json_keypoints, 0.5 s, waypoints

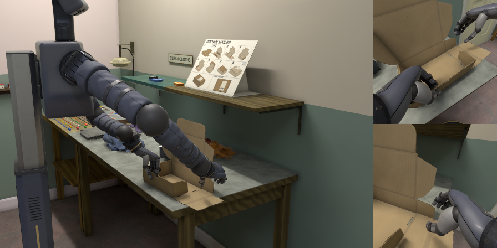R 533 -243 72, 7 56 -83, 95 22 23, 46, tips 15 16 124, 21 78 125, 4 78 125, -12 78 121, -28 80 109. L 362 -57 47, -6 -40 -91, -100 -2 7, 0, tips 16 -39 124, 19 -52 124, 5 -50 124, -12 -47 121, -28 -50 110. Base. Camera -126 -1492 651, 40 89 -24, 91 -41 0
{"right": {"points": [524.4, -309.9, 171.5, 501.8, -250.3, 64.5, 564.8, -235.7, 80.1], "thumb": [14.7, 16.2, 124.1], "index": [21.1, 77.7, 125.3], "middle": [4.1, 77.7, 125.0], "ring": [-12.4, 78.2, 121.3], "little": [-27.8, 80.1, 108.9]}, "left": {"points": [369.5, -9.2, 157.2, 352.3, -57.4, 48.2, 372.2, -57.1, 46.7], "thumb": [16.2, -39.0, 123.8], "index": [19.4, -51.6, 124.2], "middle": [4.7, -50.4, 124.5], "ring": [-11.8, -47.4, 121.2], "little": [-28.0, -49.6, 109.6]}, "base": [0.0, 0.0, 0.000]}

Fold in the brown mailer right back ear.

{"right": {"points": [493.2, -297.7, 140.2, 470.5, -237.9, 33.4, 533.5, -223.4, 48.7], "thumb": [14.6, 16.2, 124.2], "index": [21.3, 78.2, 124.8], "ring": [-12.5, 77.8, 121.4]}, "left": {"points": [369.3, -8.5, 148.3, 350.6, -55.9, 39.2, 370.5, -55.5, 37.4], "thumb": [20.0, -73.1, 105.4], "index": [19.9, -35.9, 116.7], "middle": [4.9, -41.3, 120.0], "ring": [-11.6, -43.1, 119.5], "little": [-27.8, -50.3, 109.6]}, "base": [0.1, 0.0, 0.000]}
